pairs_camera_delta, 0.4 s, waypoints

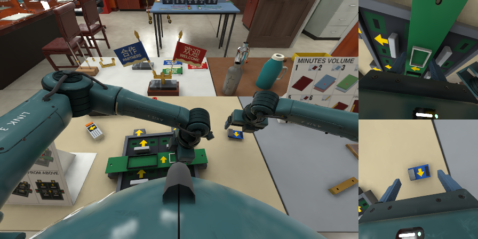R 252 36 590, 6 38 92, 98 13 -12, 96. L -18 142 515, -32 64 70, 11 76 -65, 57. Base. Head 0 49. Camera 539, 0 -66 -75

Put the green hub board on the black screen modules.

R: position x=+0 y=+0 z=+0 | L: position x=+0 y=+4 z=+4 rotation rx=+0.0 ry=-0.1 rz=+0.1 grip=-10 | base forward=+0 left=+0 turn_left=+0.0
